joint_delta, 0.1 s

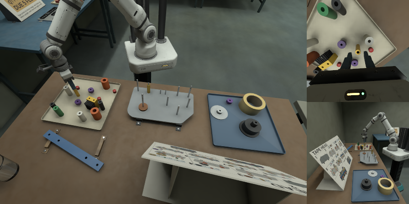R joints 63 31 104 0 46 4, 301 -469 99, 0 0 -100, -92 -40 0, 35. Torso joints 584. Base. Camera 980 -186 721, -59 16 -79, 24 97 2

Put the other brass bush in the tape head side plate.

R500502502500496500500 B500500500
